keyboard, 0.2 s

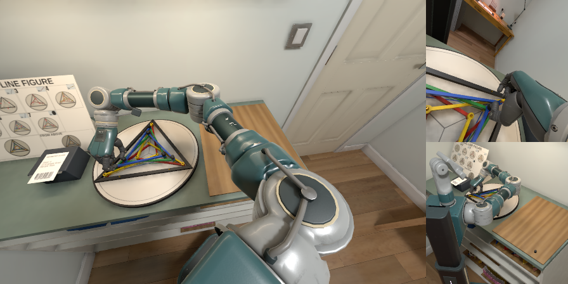R -342 453 264, -1 99 -13, -9 -13 -99, 13, tips 17 27 107, 17 67 108, 6 44 74, -10 40 66, -22 39 59. Base. Head -45 51. Camera 518, 0 78 63, 100 0 0

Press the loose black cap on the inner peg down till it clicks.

> f8 x1
